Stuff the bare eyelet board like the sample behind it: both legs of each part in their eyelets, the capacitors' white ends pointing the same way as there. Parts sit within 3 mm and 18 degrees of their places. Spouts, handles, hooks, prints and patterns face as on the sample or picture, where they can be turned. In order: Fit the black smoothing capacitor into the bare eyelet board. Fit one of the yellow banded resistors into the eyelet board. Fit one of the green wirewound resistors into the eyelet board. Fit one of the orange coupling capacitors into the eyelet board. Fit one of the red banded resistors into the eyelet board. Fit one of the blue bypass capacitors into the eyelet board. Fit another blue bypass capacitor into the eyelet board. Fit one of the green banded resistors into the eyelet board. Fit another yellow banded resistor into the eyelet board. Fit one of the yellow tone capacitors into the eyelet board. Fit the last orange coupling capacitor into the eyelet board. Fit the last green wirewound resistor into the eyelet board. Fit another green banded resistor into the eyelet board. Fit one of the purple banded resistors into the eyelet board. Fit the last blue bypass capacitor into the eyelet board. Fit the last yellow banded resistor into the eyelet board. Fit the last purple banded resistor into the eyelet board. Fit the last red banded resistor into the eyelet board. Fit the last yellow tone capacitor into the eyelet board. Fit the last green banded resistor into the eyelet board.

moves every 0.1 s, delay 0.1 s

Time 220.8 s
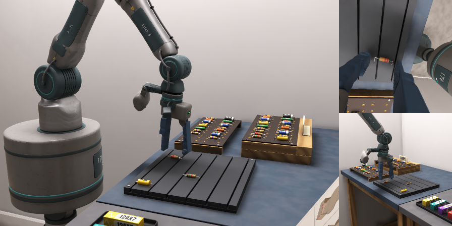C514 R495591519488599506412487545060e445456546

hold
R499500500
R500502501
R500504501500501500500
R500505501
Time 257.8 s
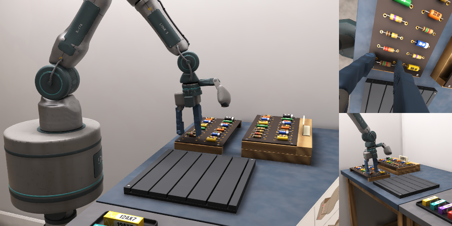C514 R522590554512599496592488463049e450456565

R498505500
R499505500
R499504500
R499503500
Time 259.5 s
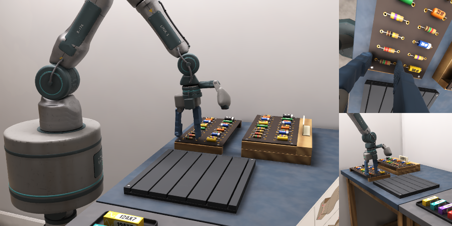C514 R522591554511599496592488463056e451456565

R498464484
R499463474
R500466465
R499470460
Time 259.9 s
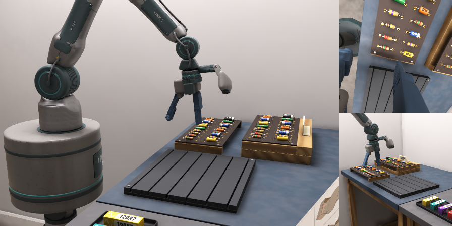C514 R522574544512599496592487463090e441451562

R499475457
R499478455
R499481457
R498484461
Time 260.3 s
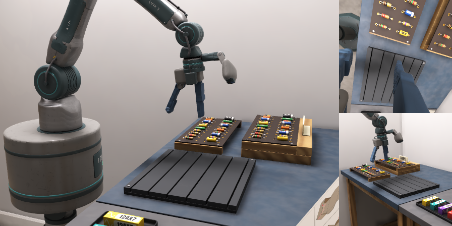C514 R522565525512599496592488463090e438450556

R499488469
R499492478
R499495488
R499497496
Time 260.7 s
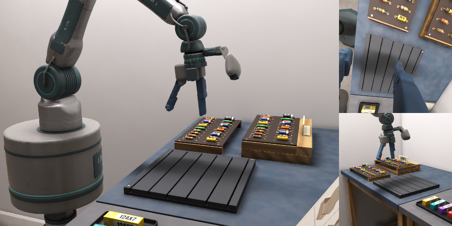C514 R521562515512599496592488463090e438451553

R499498500499500500500
hold
hold
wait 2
R499499502
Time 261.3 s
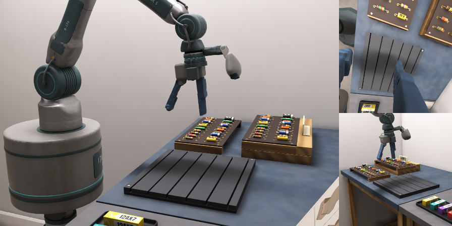C514 R521561514512599495592488463090e438451553

hold
hold
hold
hold
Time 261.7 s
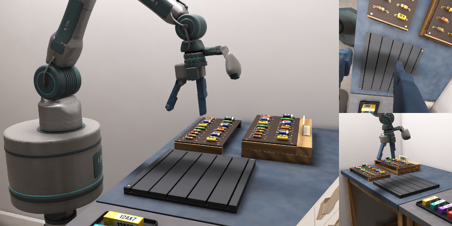C514 R521562515512599495592488463090e438451553

hold
hold
hold
hold
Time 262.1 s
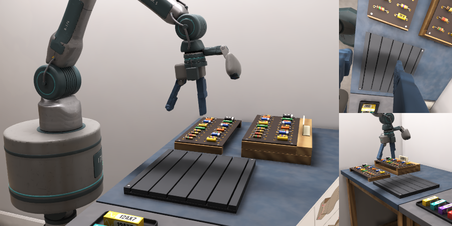C514 R521562514512599495592488463090e438451553

hold
hold
hold
hold
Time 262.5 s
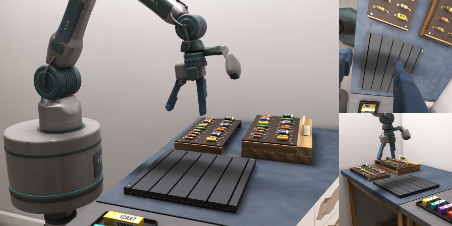C514 R521562514512599495592488463090e438451553

done
